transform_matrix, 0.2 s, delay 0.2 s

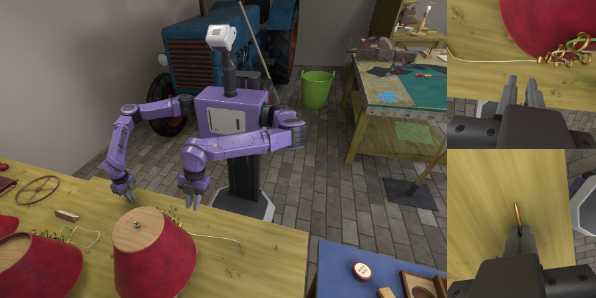R 548 -332 12, 0 0 -100, -100 9 0, 5. L 592 54 174, 23 -9 -97, 4 -99 11, 17. Base. Camera 990 383 787, -72 -34 -61, -37 92 -8
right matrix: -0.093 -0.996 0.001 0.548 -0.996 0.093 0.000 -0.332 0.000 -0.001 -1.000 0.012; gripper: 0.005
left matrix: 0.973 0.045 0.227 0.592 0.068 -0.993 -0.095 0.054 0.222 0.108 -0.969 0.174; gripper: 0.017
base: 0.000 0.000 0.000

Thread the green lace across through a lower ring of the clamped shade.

right matrix: 0.090 -0.996 0.002 0.550 -0.996 -0.091 -0.005 -0.321 0.005 -0.002 -1.000 0.035; gripper: 0.000
left matrix: 0.935 0.305 0.181 0.594 0.355 -0.809 -0.468 0.055 0.004 0.502 -0.865 0.158
